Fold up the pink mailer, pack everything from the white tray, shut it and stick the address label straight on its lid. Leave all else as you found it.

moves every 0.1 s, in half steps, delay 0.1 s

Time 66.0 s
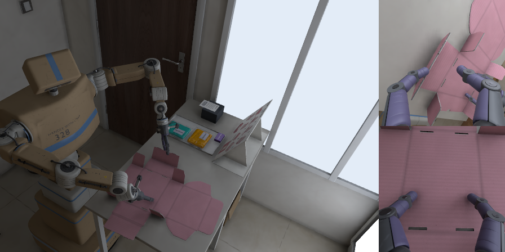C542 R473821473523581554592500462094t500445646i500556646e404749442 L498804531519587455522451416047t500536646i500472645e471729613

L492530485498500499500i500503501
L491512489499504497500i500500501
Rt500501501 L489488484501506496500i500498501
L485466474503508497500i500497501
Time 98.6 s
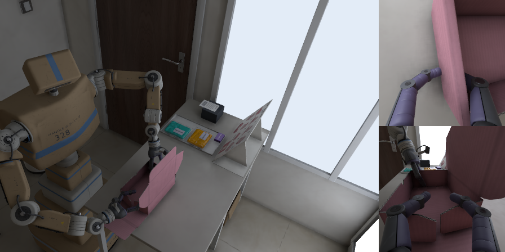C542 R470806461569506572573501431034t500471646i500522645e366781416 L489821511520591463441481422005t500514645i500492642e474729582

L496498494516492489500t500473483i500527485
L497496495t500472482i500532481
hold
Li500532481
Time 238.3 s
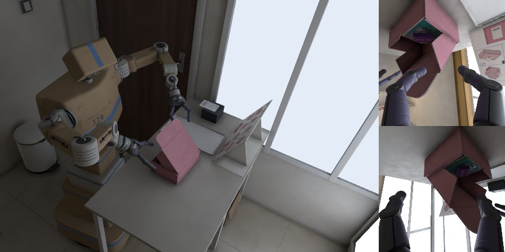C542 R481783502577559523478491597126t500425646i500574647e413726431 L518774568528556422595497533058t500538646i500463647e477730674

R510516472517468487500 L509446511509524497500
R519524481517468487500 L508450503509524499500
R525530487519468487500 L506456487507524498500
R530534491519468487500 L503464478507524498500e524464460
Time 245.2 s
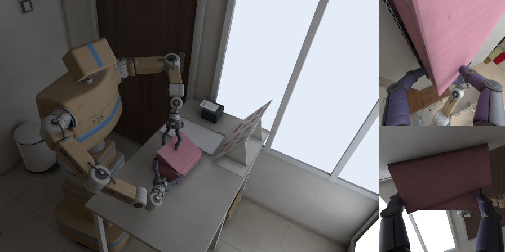C542 R504807505528513595409472530126t500426646i500574647e428767452 L503798536492574434579464450060t500540646i500463647e496729635

Rt500501500 L489510507518500527500t500498500i500503500
L487512506521500532500t500496500i500505500
L487510506521500532500t500497500i500498500
Rt500499500 L490510505521500532500t500496500
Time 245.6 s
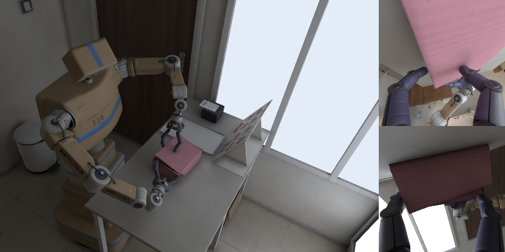C542 R504808505528513595409472530126t500427646i500574647e428767452 L501801537477579443584487447056t500540646i500467647e497729628

L492510504521500532500i500496500
L492510504520500530500t500496500
L495508503514500522500
L495504503508500513500t500497500
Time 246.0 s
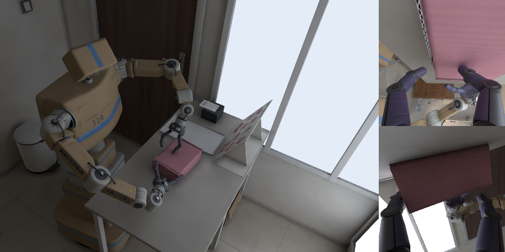C542 R504807504528513595409472530126t500426646i500574647e428767451 L501802538462579453584509447058t500538646i500463647e497729618

hold
hold
R495488503 L492500506
R493478502 L493488508t500497500
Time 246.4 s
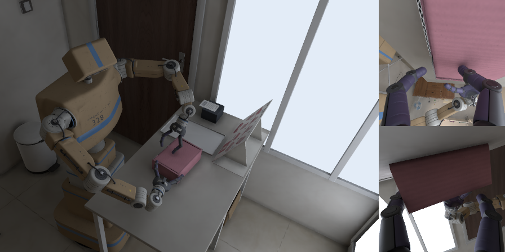C542 R504807505528513595409472530126t500426646i500574647e428766451 L501802538460579454584511447057t500538646i500463647e497729617

R488460498 L494468511
R483444494 L497444516t500501500
R473426493 L496426526
R466416493 L493418534t500502500
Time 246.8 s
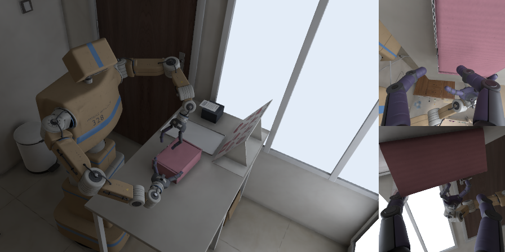C542 R501796503528514595409472531126t500425646i500574647e422759442 L500792542460579454584512448056t500536646i500463647e496723621

R470426496 L492428529
R476446496 L495446521
R488470498 L498470512
hold
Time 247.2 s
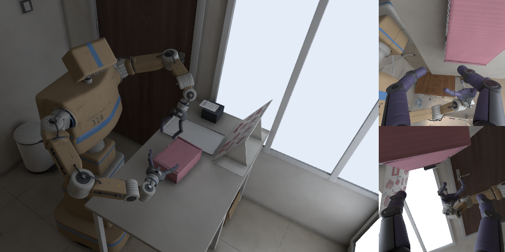C542 R496785502528514595409472531126t500425646i500574647e417753435 L500781546460579454584512448057t500537646i500463647e494716626

hold
hold
B499500502
B492498511
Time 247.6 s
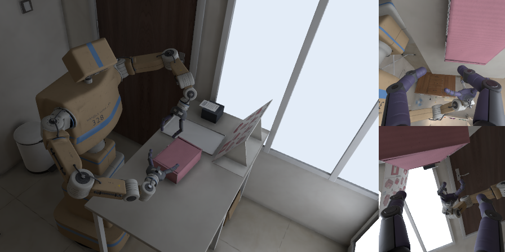C542 R497785503528514595409472530126t500425646i500574647e417753435 L500781546459579454584513447057t500537646i500463647e494716626

B479495528
B467491545
B459489555
R496496501500500500500 B457488558
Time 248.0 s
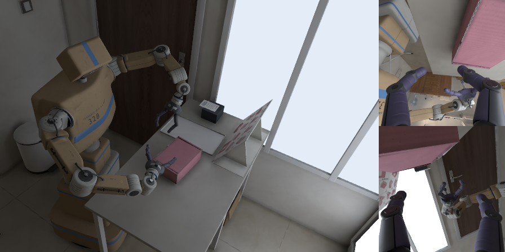C542 R489785516516513598406472519126t500425646i500574647e418753439 L487780560465579450590513458057t500537646i500463647e473716639

B462490552
B472493538
B486496518
R503500499
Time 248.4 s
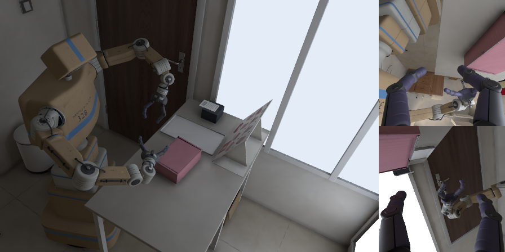C542 R481785529505513599405472509126t500425646i500574647e420753445 L474780572471579446594513468057t500537646i500463647e452717647

hold
hold
hold
hold
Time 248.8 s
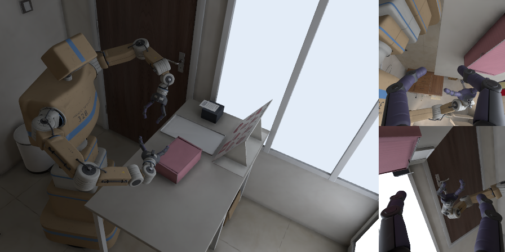C542 R482785528505513599405471509126t500425646i500574647e420753444 L475781571471579446594513468057t500537646i500463647e452716648

hold
hold
hold
hold
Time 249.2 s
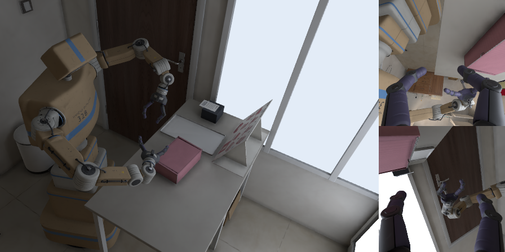C542 R482785528505513599405471509126t500425646i500574647e420753444 L475781571471579446594513468057t500537646i500463647e452716648

R501496498496504501500t500504500i500495500 L508496515499484502500t500495500i500505500
R506498494492508499500t500505500 L521496532497468503500t500488500i500512500
R513498492487510500500i500495500 L535498554494450504500t500488500i500512500
R518498489485514501500t500504500i500496500 L545496566494434506500t500497499i500505499
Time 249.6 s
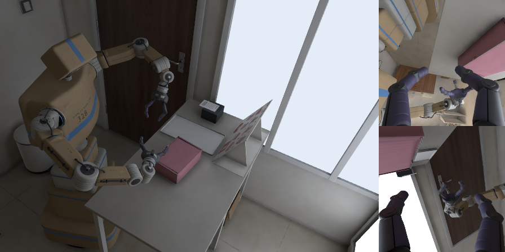C542 R484785527510518598405472515122t500430646i500569647e419751443 L480780577481578440598514488039t500528646i500472647e449720657

R521498488483516501500t500503500i500496500 L551496574493426508500t500486496i500521494
R520500485483516501500t500503500i500496500 L552494572493426508500t500495499i500507498
R520498485483516501500t500503500i500496500 L549494567493428508500t500484496i500521493
R520498485483516501500t500503500i500496500 L550496565491428508500t500501501i500500501
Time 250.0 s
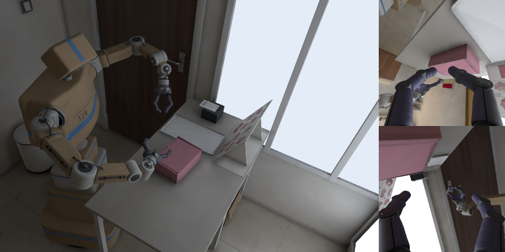C542 R489786524521530593408474529113t500434646i500564647e418746441 L492780592512574434589522540017t500518644i500485643e441727675

R520500485483516501500t500503500i500496500 L551496568485428508500t500505502i500492503
R520498485483516501500t500503500i500496500 L551496568478430508500e459522547
R522498486481516500500t500503500i500496500 L551500568470434507500i500491503
R519498487483516501500t500503500i500496500 L550502565466438508500
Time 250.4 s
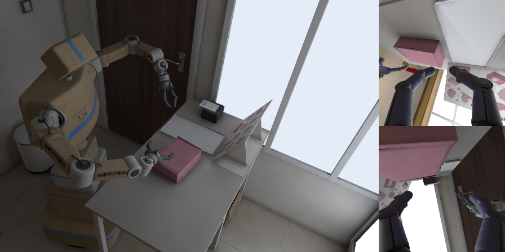C542 R494786520531542585412478543105t500438647i500559647e418741440 L504780607541566437557536574028t500523646i500478646e431732685

R519498487483516501500t500498500i500496500 L551510568460438506500
R522500486483516501500i500496500 L552512566456440504500
R522500486482516503500i500496500 L552514566453444503500
R522498486480516502500i500496500 L552514566449446502500
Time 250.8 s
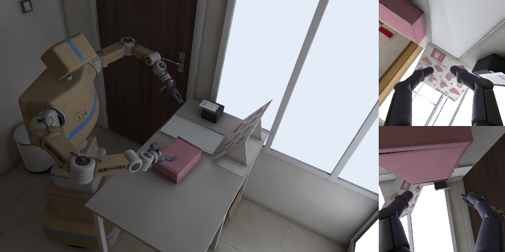C542 R499787517540552575418483555102t500436647i500555647e419737441 L517782621565549442521562576029t500523646i500477647e423740691

R520498485481516500500i500496500 L552514566443450500500
R520498485483516501500i500496500 L552514564440454497500
R520500485483516501500i500496500 L552514564441458495500
R522500486483516501500i500496500 L551514563439460494500
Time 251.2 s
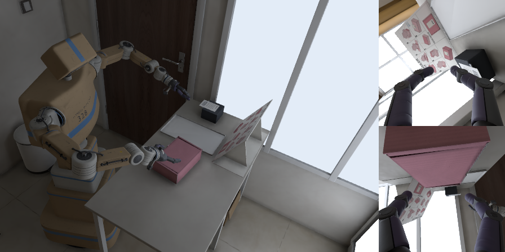C542 R504788514548561563425491566098t500436647i500551647e421733444 L529785636583526451499589546029t500523646i500477647e421748692

R522500486483516501500i500496500 L551516563439460494500e523550474
R519498487483516501500i500496500 L550514559441460495500
R514498490485512499500i500496500 L543510548457470496500
R509498491490510499500i500495500 L532508536475482498500
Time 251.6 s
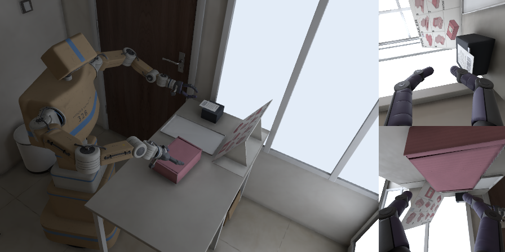C542 R509788512553568550433499574093t500436647i500546647e424729447 L540788650594508468494600506029t500523646i500477647e425757687

R504498495i500495500 L517502518491492497500
Ri500495500
Ri500495500 L499496497
Ri500495500 L497496495500500500500
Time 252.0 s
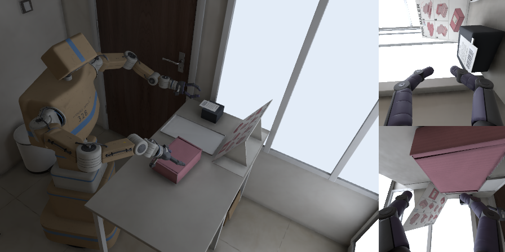C542 R510788511555569547435500576088t500436647i500541647e425729448 L543788653596505471495600502029t500523646i500477647e426759685

Ri500495500 L499496497
Ri500495500
R497498497i500495500
R497498495499500502500i500495500
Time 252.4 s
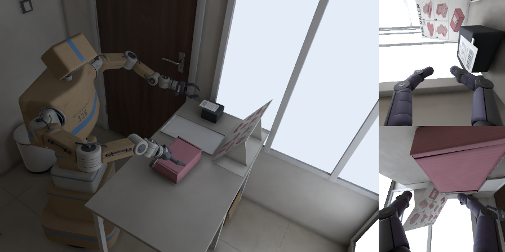C542 R510788511555569547435500576083t500436646i500535647e425729448 L543788653595506471495600502029t500523646i500477647e426759685

Ri500495500
R497498497500500500500i500495500
Ri500495500
Ri500494500
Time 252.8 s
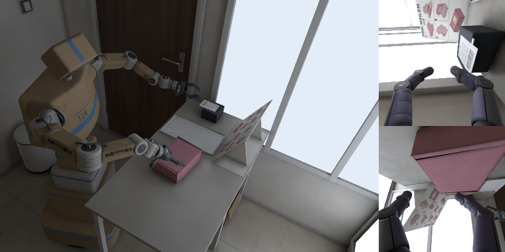C542 R510789510554570547435500576078t500436646i500530647e425729448 L543788652595506471495600502029t500523646i500477647e426759685

Ri500494500
Ri500494500
Ri500494500
Ri500494500
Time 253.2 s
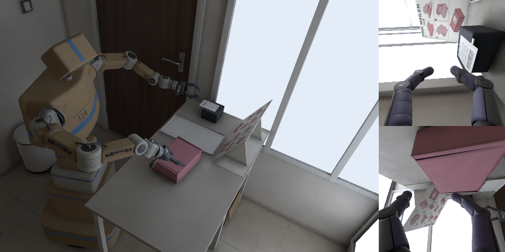C542 R510789510554570547435500576071t500436646i500523647e425729448 L543788652595506471495600502029t500523646i500477647e426759685

Ri500494500
Ri500494500
Ri500494500
Ri500494500
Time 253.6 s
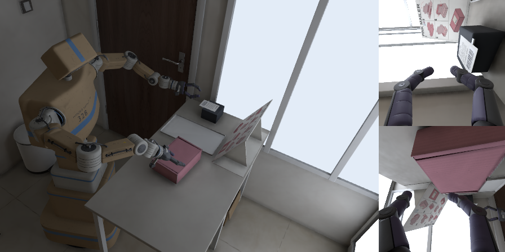C542 R510789510554570547435500576064t500436646i500517647e425729448 L543788652595506471495600502029t500523646i500477647e426759685

Ri500494500
Ri500494500
Ri500494500
Ri500494500
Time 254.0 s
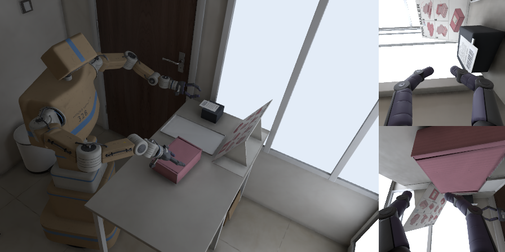C542 R510789510554570547435500576058t500436646i500510647e425729448 L543788652595506471495600502029t500523646i500477647e426759685

Ri500494500
Rt500520500i500487494
Rt500514499i500497499
Rt500512499
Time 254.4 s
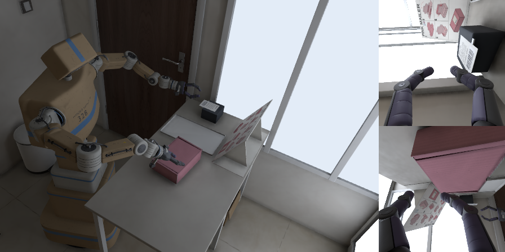C542 R510789510554570547435500576034t500449647i500500644e425729448 L543788652595506471495600502029t500523646i500477647e426759685

Rt500506499
Rt500506500
Rt500506500i500501501
Rt500505500
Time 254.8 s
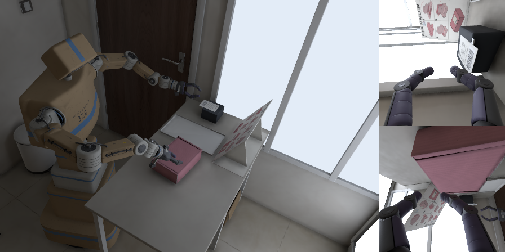C542 R510789510554570547435500576031t500456646i500504646e425729448 L543788652595506471495600502029t500523646i500477647e426759685

Rt500505500
Rt500505500
Rt500505500
Rt500505500
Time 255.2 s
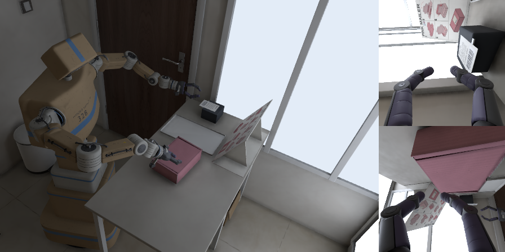C542 R510789510554570547435500576026t500462646i500504647e425729448 L543788652595506471495600502029t500523646i500477647e426759685

Rt500505500
Rt500505500
Rt500505500
Rt500505500
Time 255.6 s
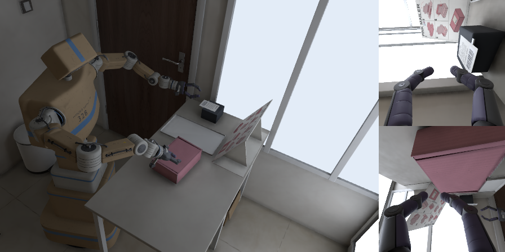C542 R510789510554570547435500576020t500467646i500504647e425729448 L543788652595506471495600502029t500523646i500477647e426759685

Rt500505500
Rt500505500
Rt500505500
Rt500505500
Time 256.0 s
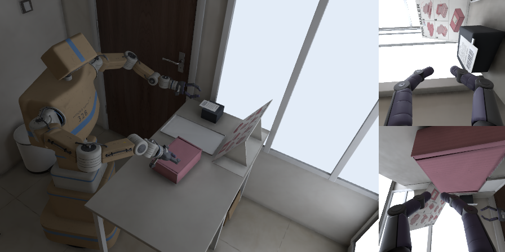C542 R510789510554570547435500576014t500473646i500504647e425729448 L543788652595506471495600502029t500523646i500477647e426759685

Rt500505500
Rt500505500
Rt500505500
Rt500505500
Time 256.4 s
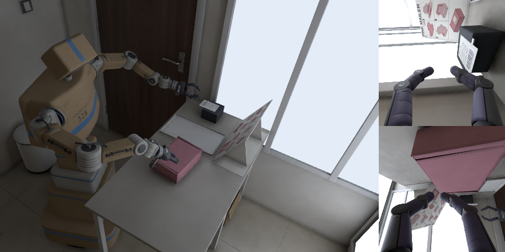C542 R510789510554570547435500576008t500480646i500504647e425729448 L543788652595506471495600502029t500523646i500477647e426759685

Rt500505500
Rt500505500
Rt500505500
Rt500505500 L494502498t500498499i500504499
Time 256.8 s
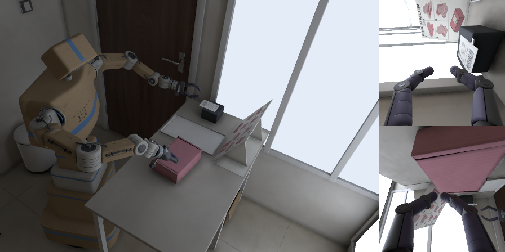C542 R510789510554570547435500576002t500486646i500504647e425729448 L543788652595506471495600502029t500523646i500477647e426759685

Rt500505500 L491516501t500491497i500513496
Rt500505500 L488534504t500497499i500505498
Rt500505500 L485550508500498500500t500491497i500514495
Rt500505500 L487554506t500503502i500495502
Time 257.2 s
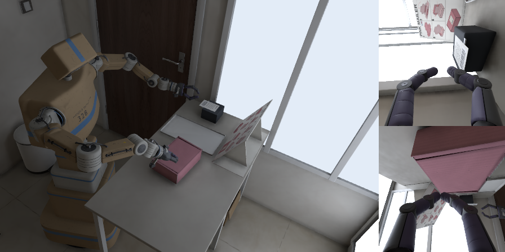C542 R510789510554570547435500576000t500491646i500505647e425729448 L541796654596506471494600502015t500518644i500486644e426763684

Rt500507497i500490495 L497548501
Rt500504498i500493497 L508538496
L515530492
L520518492
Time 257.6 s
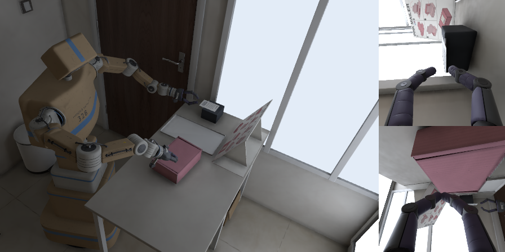C542 R510789510554570547435500576000t500492646i500505647e425729448 L543805653596506471495600502023t500520646i500481646e429770677

L522506492
L522500492
Rt500503498i500495497 L522498492
L520496492
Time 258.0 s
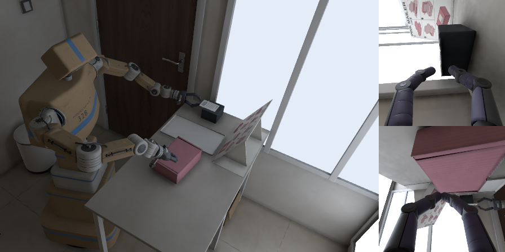C542 R510789510554570547435500576000t500492646i500505647e425729448 L548807652596506471495600502023t500520646i500481646e433773671

Ri500495498 L515494492
Rt500503499i500495498 L508496494
L501496498
Ri500495498
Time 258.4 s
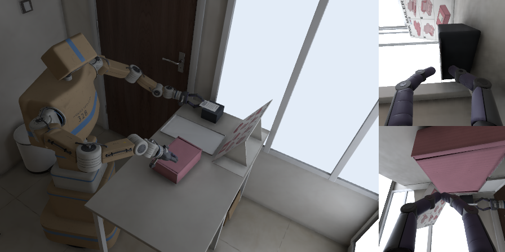C542 R510789510554570547435500576000t500492646i500505647e425729448 L551807651596506471495600502023t500520646i500481646e435774668

hold
Rt500502499
hold
Ri500496498
L496494494
hold
L497494497
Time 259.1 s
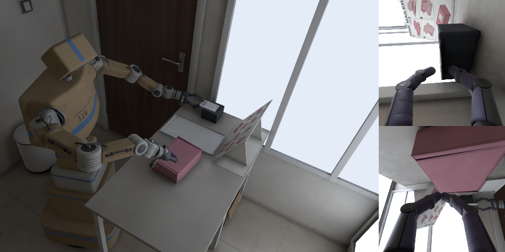C542 R510789510554570547435500576000t500491646i500505646e425729448 L551807651596506472495600502023t500520646i500481646e434773669

hold
hold
Lt500495500i500504500
hold
Lt500495500
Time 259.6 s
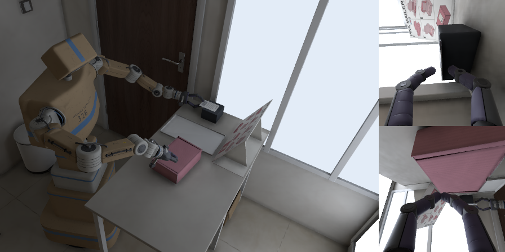C542 R510789510554570547435500576000t500491646i500505646e425729448 L551807651596506472495600502018t500517646i500483646e434773668

Lt500495500i500504500
Lt500495500i500504500
Lt500495500i500504500
Lt500495500i500504500
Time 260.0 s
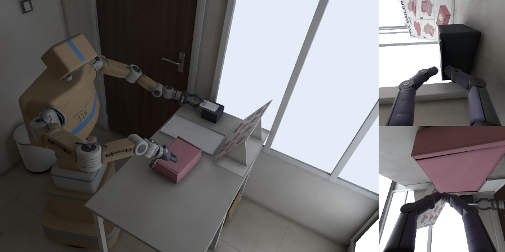C542 R510789510554570547435500576000t500491646i500505646e425729448 L551807651596506472495600502008t500511646i500487646e434773668

Lt500495500i500504500
Lt500495500i500504500
Lt500496500i500504500
Li500504500
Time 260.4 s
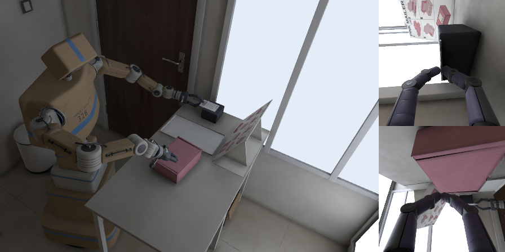C542 R510789510554570547435500576000t500491646i500505646e425729448 L551807651596506472495600502000t500506646i500490647e434773668

Lt500496498i500507497
Lt500483490i500524486
Lt500473482i500537473
Lt500470478i500541467
